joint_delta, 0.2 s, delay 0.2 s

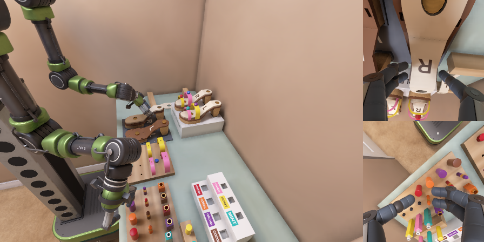R joints 37 -7 115 -41 -103 -103, 302 -473 948, 0 1 -100, 58 81 0, 28, tips 0 -24 129, 12 22 130, -12 22 131. L joints -31 -9 101 -50 -89 -46, 481 120 892, 56 -2 -83, 0 100 -2, 59, tips 0 39 145, 12 -38 147, -12 -38 146. Torso joints 735. Base. Camera 389 -747 1539, 25 72 -64, 96 -29 5

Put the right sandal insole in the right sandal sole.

Rt500500500i500500500m500500500 L487492500483508530501t500500500i500500500m500500500 B500500500
